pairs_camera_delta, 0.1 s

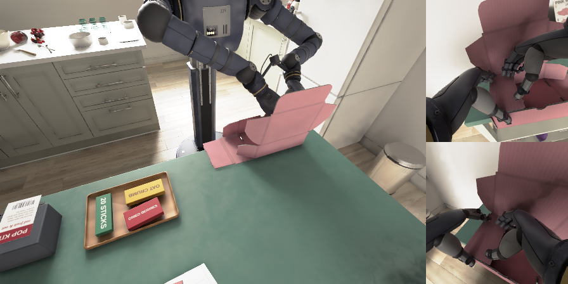R 266 -99 759, 48 42 77, 47 61 -63, 69, tips 15 5 124, 21 89 125, 4 89 125, -11 88 121, -28 92 108. L 297 -108 791, -30 91 29, -49 -41 77, 96, tips 15 13 123, 21 -105 124, 3 -101 127, -12 -107 122, -28 -104 102. Base. Camera 1419, 0 -72 -70

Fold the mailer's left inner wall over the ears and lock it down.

R: position x=+0 y=+2 z=+2 rotation rx=+0.4 ry=-0.1 rz=+0.2 grip=+1 thumb thumb_x=+0 thumb_y=+0 thumb_z=+0 index index_x=+0 index_y=+0 index_z=+0 middle middle_x=+0 middle_y=+0 middle_z=+0 ring ring_x=-2 ring_y=+3 ring_z=+0 little little_x=+0 little_y=+0 little_z=+0 | L: position x=+9 y=-2 z=+5 rotation rx=-2.4 ry=-4.5 rz=+5.4 grip=-1 thumb thumb_x=+0 thumb_y=+0 thumb_z=+0 index index_x=+0 index_y=+0 index_z=+0 middle middle_x=-2 middle_y=+9 middle_z=+0 ring ring_x=+0 ring_y=+0 ring_z=+0 little little_x=+0 little_y=+0 little_z=+0 | base forward=+0 left=+0 turn_left=+0.0
